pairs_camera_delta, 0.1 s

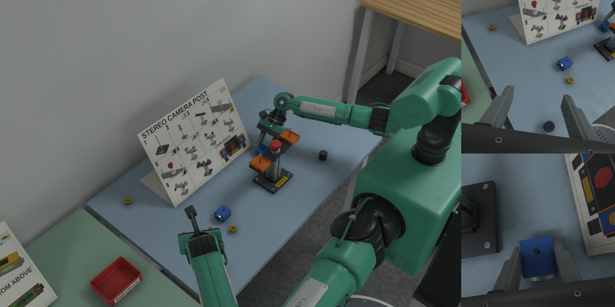R 124 -11 1998, -38 89 27, -76 -46 46, 40. L -92 224 1441, -13 -5 99, 98 -14 13, 63. Base. Camera 1444, 0 -70 -71

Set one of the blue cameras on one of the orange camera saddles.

R: position x=+0 y=-3 z=-3 grip=-10 | L: position x=+0 y=+0 z=+0 | base forward=+0 left=+0 turn_left=+0.0
